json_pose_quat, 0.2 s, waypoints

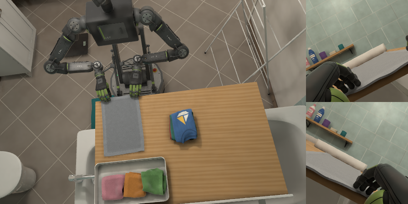R 425 -97 844, 67 23 -71, 72 0 69, 48, tips 15 17 124, 21 77 125, 4 81 125, -12 80 122, -28 79 109. L 419 58 844, 67 -23 -71, -73 -1 -68, 48, tips 15 -17 124, 21 -77 125, 4 -81 126, -13 -79 122, -28 -79 109. Base. Camera 1077 297 2248, -38 -7 -92, 8 99 -11
{"right": {"position": [0.425, -0.097, 0.844], "rotation": [0.186, 0.621, 0.684, 0.335], "gripper": 0.048, "thumb": [0.015, 0.017, 0.124], "index": [0.021, 0.077, 0.125], "middle": [0.004, 0.081, 0.125], "ring": [-0.012, 0.080, 0.122], "little": [-0.028, 0.079, 0.109]}, "left": {"position": [0.419, 0.058, 0.844], "rotation": [0.182, -0.626, 0.681, -0.334], "gripper": 0.048, "thumb": [0.015, -0.017, 0.124], "index": [0.021, -0.077, 0.125], "middle": [0.004, -0.081, 0.126], "ring": [-0.013, -0.079, 0.122], "little": [-0.028, -0.079, 0.109]}, "base": [0.000, 0.000, 0.000]}

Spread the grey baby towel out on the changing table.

{"right": {"position": [0.427, -0.096, 0.845], "rotation": [0.184, 0.622, 0.684, 0.334], "gripper": 0.042, "thumb": [0.015, 0.021, 0.124], "index": [0.021, 0.074, 0.125], "middle": [0.003, 0.082, 0.125], "ring": [-0.012, 0.075, 0.122], "little": [-0.028, 0.075, 0.109]}, "left": {"position": [0.421, 0.059, 0.845], "rotation": [0.180, -0.627, 0.681, -0.334], "gripper": 0.042, "thumb": [0.015, -0.021, 0.124], "index": [0.021, -0.072, 0.125], "middle": [0.004, -0.082, 0.126], "ring": [-0.012, -0.075, 0.122], "little": [-0.028, -0.075, 0.109]}}
